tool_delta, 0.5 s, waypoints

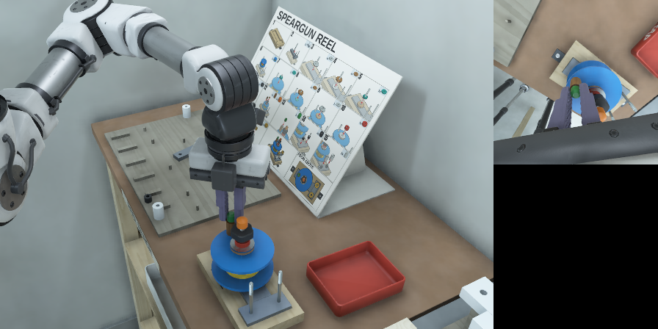R -24 520 596, 0 100 0, 97 0 -23, 13. Base. Camera 1503, 0 58 81, 100 0 0

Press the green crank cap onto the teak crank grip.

R500501503500500500487 B500500500
